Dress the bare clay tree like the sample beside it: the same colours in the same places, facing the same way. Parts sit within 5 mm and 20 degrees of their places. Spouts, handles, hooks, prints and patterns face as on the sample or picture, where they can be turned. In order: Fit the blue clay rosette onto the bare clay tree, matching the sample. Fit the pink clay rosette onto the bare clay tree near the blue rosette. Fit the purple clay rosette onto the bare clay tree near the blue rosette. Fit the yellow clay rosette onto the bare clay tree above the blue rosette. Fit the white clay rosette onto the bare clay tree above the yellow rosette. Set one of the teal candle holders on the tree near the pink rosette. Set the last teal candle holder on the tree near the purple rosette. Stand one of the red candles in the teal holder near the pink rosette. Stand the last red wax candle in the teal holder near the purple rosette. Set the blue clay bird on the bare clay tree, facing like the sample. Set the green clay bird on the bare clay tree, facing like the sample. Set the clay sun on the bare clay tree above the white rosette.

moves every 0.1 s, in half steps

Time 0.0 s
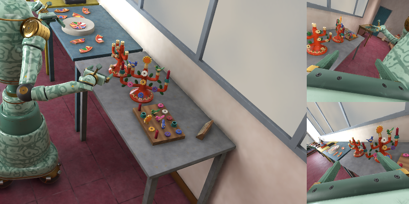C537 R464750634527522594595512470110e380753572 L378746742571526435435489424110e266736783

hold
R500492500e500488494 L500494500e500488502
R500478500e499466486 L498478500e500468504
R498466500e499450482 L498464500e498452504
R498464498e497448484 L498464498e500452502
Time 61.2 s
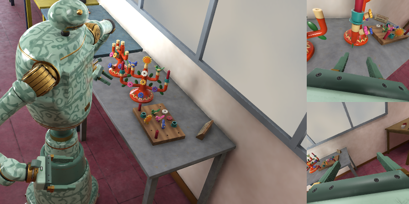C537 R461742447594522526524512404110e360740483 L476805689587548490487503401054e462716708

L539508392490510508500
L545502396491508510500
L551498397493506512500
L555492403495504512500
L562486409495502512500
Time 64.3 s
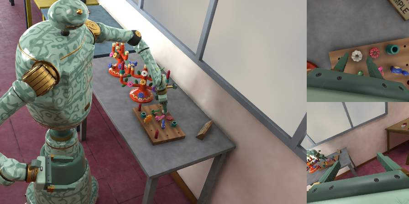C537 R461742447594522526524512404110e360740483 L565810644534594501503500400054e502716682

hold
L500512502
L500526502
L500530502500498500500
L500528500
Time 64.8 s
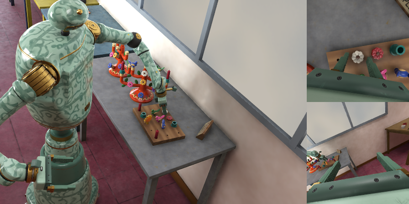C537 R461742447594522526524512404110e360740483 L565816644533594501504500400054e502718680

L500518500
L498508500500500500479
L498502500
L500498500
hold
L500498500500500500496
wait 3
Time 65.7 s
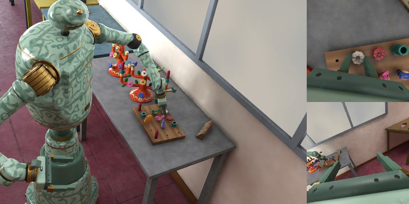C537 R461742447594522526524512404110e360740483 L565817644533594501504500400036e503720679

L500470500
L498438500500502498500
L482416503502504492500
L462414506501506484500
L436430509499512478500
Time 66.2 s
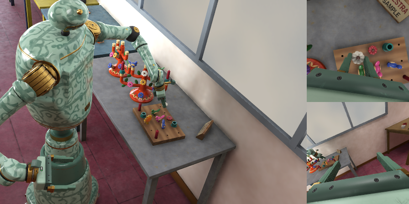C537 R461742447594522526524512404110e360740483 L561801645540592501501501400036e497712689

L414456510497518474500
L403478513497520474500
L399492515495520474500
L397504517493520474500
L395510521493520474500
